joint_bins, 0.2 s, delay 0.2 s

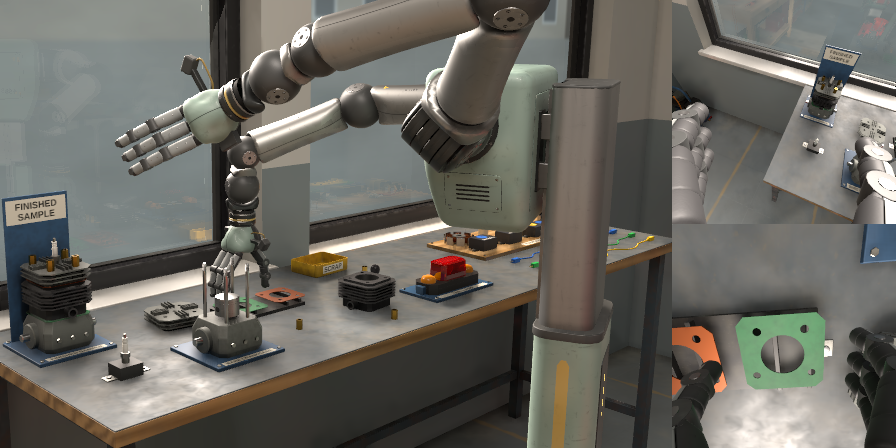R joints 89 16 -115 60 -67 11 70, 644 -158 68, 1 0 -100, 39 92 0, 115, tips 0 -67 145, 23 66 147, 0 66 147, -23 66 147. L joints 40 139 -40 141 -12 -1 -145, 470 424 468, 86 -7 -50, -8 -100 0, 126, tips 0 76 145, 23 -74 147, 0 -74 147, -23 -74 147. Torso joints 766. Base. Camera -298 1612 661, 37 -91 -22, -93 -38 1

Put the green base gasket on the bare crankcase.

128 128 128 127 128 128 128 232 128 128 128 128 128 128 128 128 128 128 128 128 128 128 128 128 128 128 128 255 128 128 128 128 128 128 128 128 128 128 128 128 128 128 128 128
